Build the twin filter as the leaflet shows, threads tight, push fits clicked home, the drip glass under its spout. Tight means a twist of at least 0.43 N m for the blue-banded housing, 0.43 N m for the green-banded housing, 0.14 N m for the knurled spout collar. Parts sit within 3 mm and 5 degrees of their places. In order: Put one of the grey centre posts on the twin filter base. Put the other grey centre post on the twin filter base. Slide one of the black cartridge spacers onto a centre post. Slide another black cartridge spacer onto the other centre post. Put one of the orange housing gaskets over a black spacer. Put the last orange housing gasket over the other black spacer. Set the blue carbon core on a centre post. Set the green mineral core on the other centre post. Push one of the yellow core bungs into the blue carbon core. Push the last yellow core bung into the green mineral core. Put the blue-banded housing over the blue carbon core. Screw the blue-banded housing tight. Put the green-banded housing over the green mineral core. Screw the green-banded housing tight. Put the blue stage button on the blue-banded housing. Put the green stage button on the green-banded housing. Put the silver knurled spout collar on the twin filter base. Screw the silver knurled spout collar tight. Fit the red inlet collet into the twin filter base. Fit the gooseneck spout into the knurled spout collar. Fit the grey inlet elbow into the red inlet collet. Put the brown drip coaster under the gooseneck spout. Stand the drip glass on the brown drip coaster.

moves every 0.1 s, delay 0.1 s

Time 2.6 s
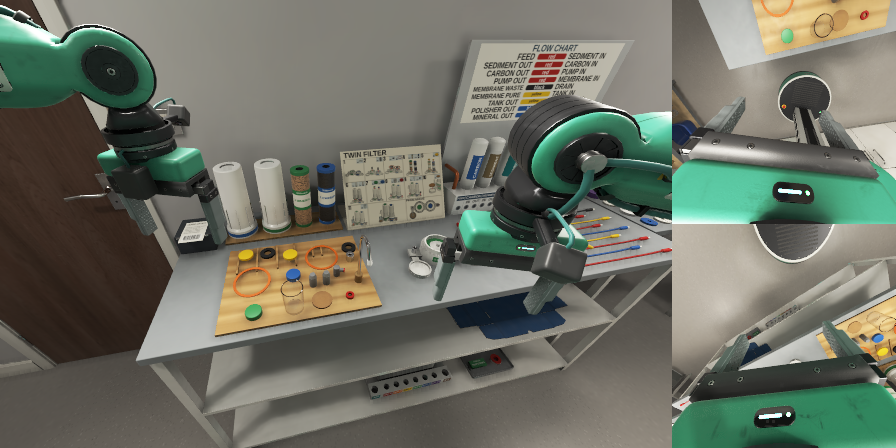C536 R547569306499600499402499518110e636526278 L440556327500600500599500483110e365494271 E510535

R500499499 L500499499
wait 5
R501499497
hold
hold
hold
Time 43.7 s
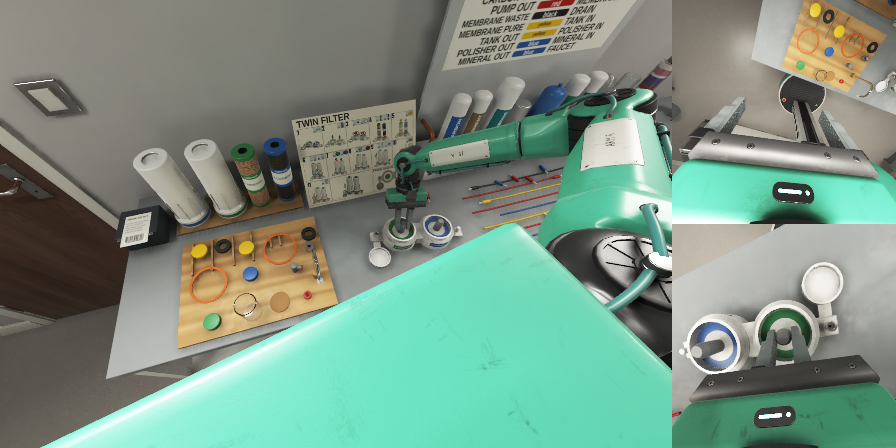C557 R550668360503591458400500494021e613563344 L392548281500600500590500544110e365486193 E475557

R499497499
hold
hold
hold
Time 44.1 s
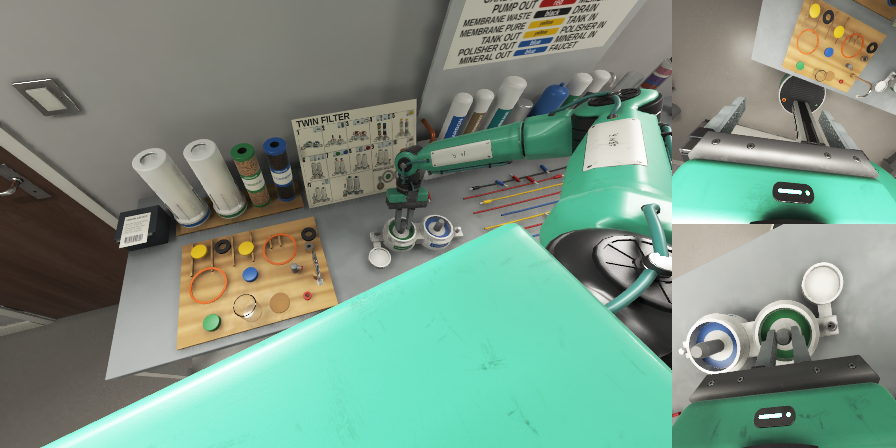C557 R549668359502591458400500494021e613562342 L393548280500600500590500544110e365486191 E475557

R500497499500500500511
hold
hold
hold
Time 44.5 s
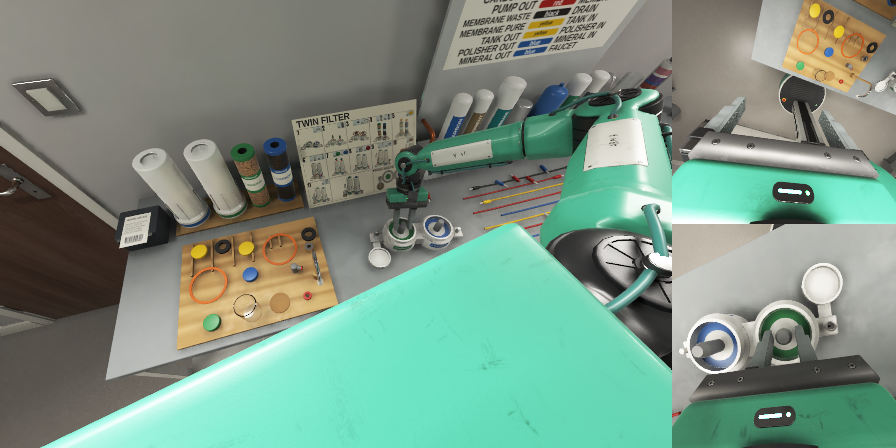C557 R549667359502591458400499494032e614562342 L393548280500600500590500544110e365486191 E475557

R500499499e495497504
R500492499e498496502
R499485499e501494500
R497482498
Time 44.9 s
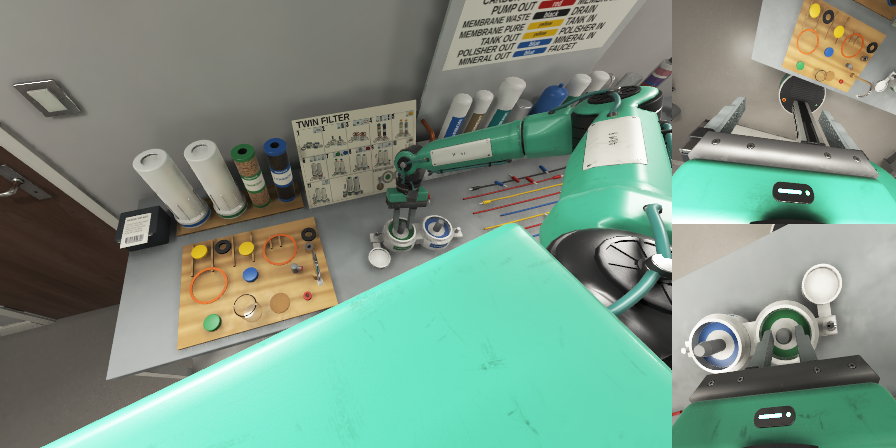C557 R549666360502591458400500494032e613561343 L393548280500600500590500544110e365486192 E475557

R491482498501500500500
R476487499503500500500
R458491500504500500500
R444496500505500500500
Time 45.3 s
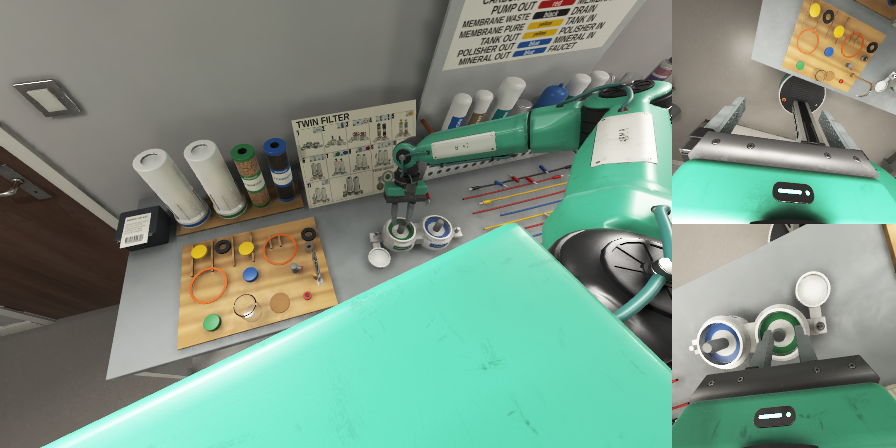C557 R544660360502592460400500494032e613559343 L393548280500600500590500544110e364486192 E475557

R435500500506500500533
R432504500507500500500e450505527
R432507500508500501500
R434511500508500501500
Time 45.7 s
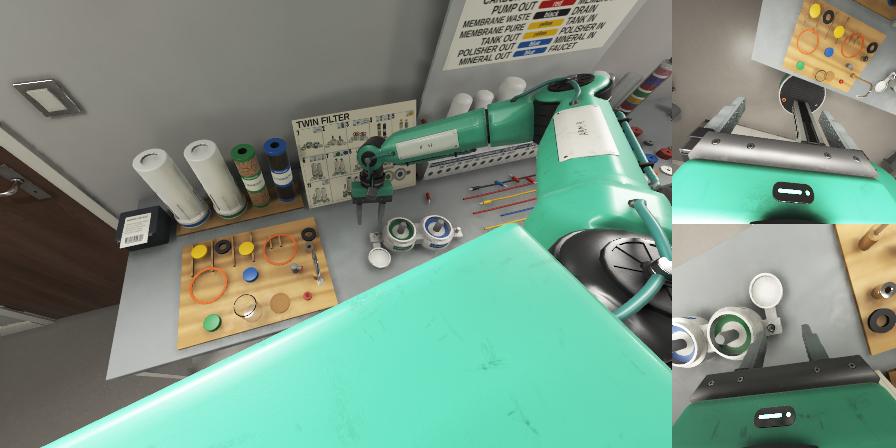C557 R519660359502594467400501494062e596561353 L393549280500600500590500544110e365486192 E475557

R435516500507500501500
R437516501507500501500
R440514500506500501500e442512509
R452510500505500501500
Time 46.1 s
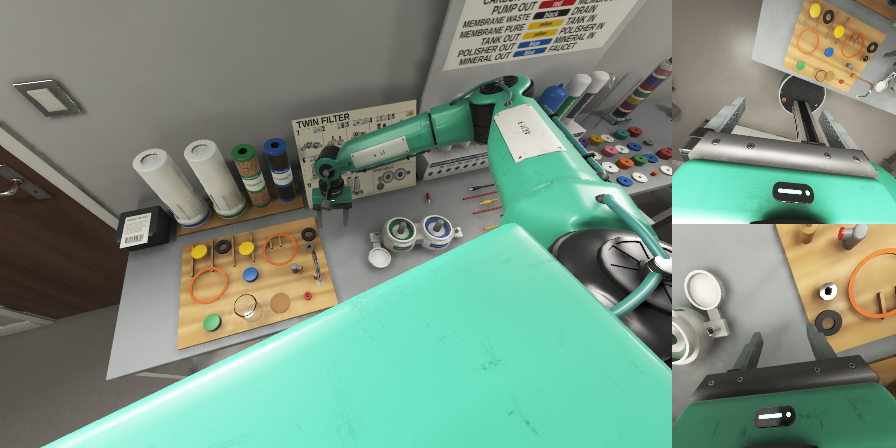C557 R491665360502597477400500494065e572567361 L393549280500600500590500544110e365486191 E475557

R465506500504500501500
R480506500
R490507500502500500500
R497507499
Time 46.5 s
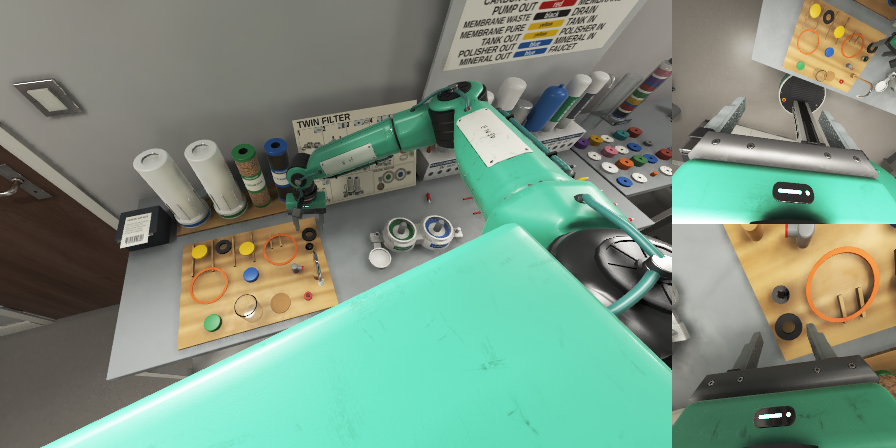C557 R475669360501598482400500494065e558570362 L393549280500600500590500544110e365486191 E475557

R500505499
R501503499
hold
hold
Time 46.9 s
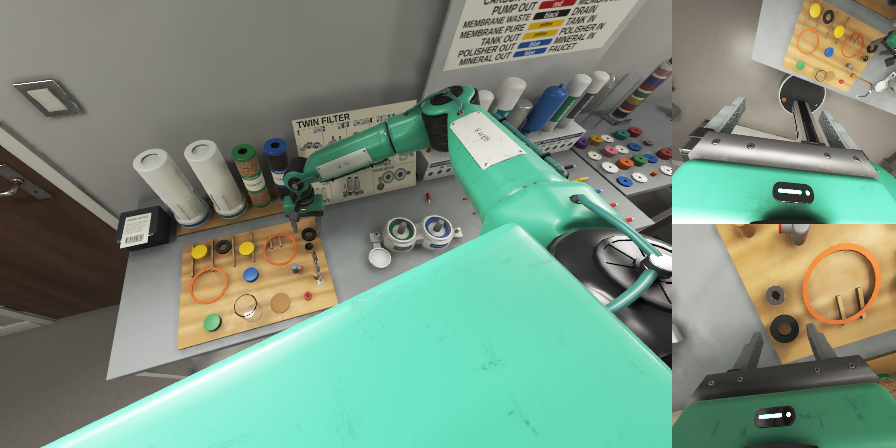C557 R474672360502599483400501494065e555572362 L393549280500600500590500544110e365486191 E475557

hold
hold
R501499500
R502499500
R502499500
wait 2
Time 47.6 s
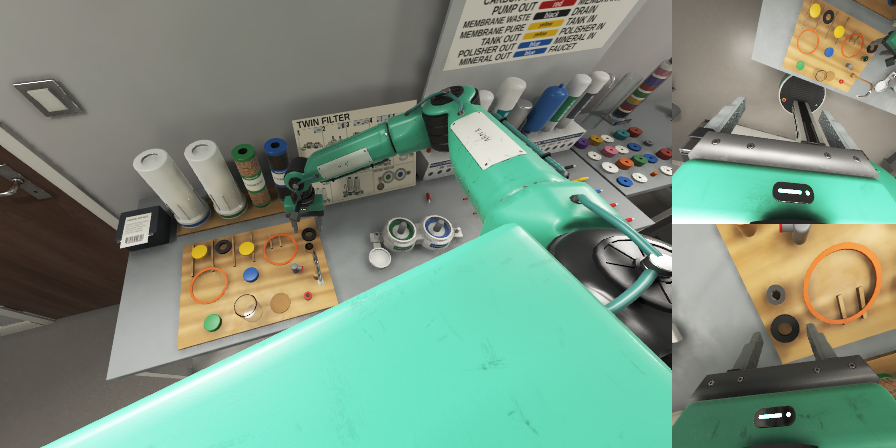C557 R474672360501599483400500494065e556572362 L393549280500600500590500544110e365486191 E475557

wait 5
R501504500
R501509500
R501515501
R500519502
R501518501
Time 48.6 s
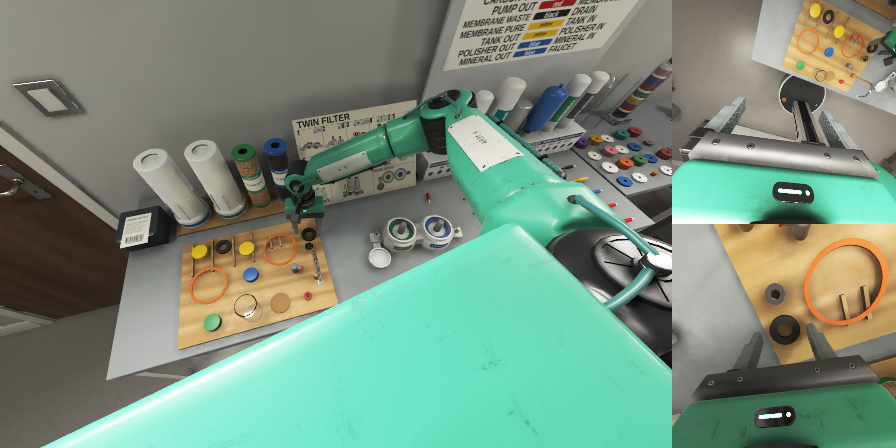C557 R474675360501599483400500494065e555574361 L393549280500600500590500544110e365486191 E475557

R501512500
R501505499
R501503499500500500460
R501503499500500500460
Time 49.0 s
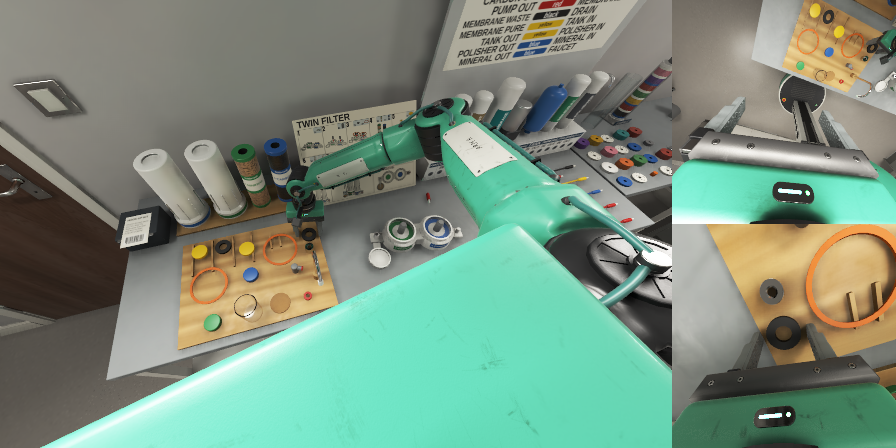C557 R474680361501599483400500494065e553577361 L393549280500600500590500544110e365486192 E475557

R502503499500500499460
R503503499500500499490
R503502499500500499490
R503496499500500499490
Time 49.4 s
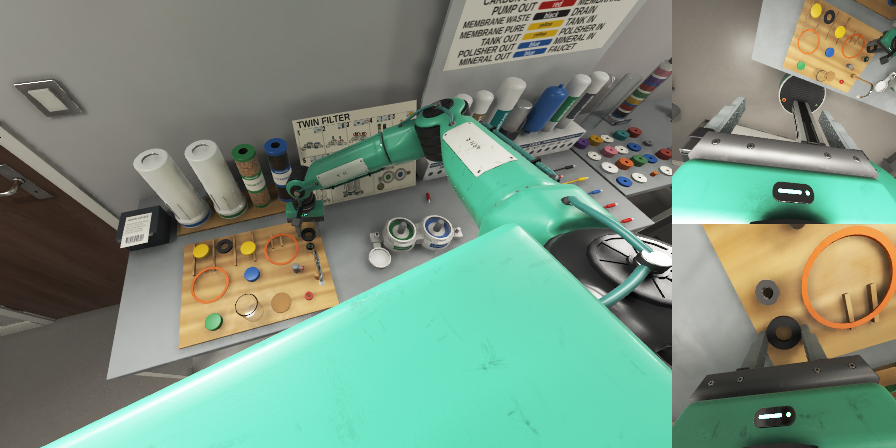C557 R474680361501599483400500494048e553577361 L393549280500600500590500544110e365486192 E475557

R504489499
R512480499
R524475497
R541474497e540478502
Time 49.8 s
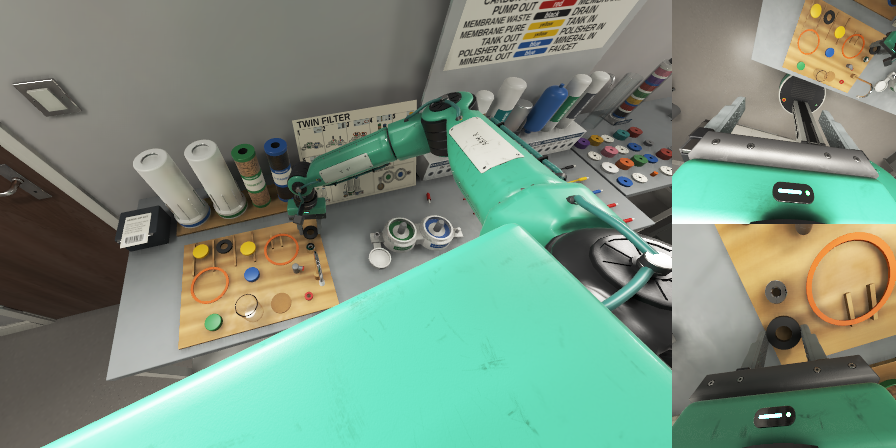C557 R476676360502599483400501494048e556574361 L393549280500600500590500544110e365486191 E475557

R554476496e551478498
R561478497e557479493
R563480498499500500500
R564482499
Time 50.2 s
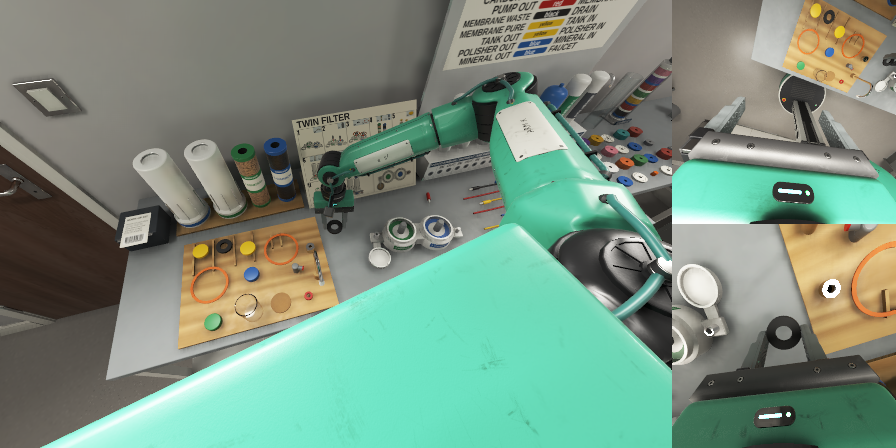C557 R496666360501599484400500494048e576565360 L393548280500600500590500544110e365486191 E475557

R564485499
R564486501
R563487503
R564489504e549487469
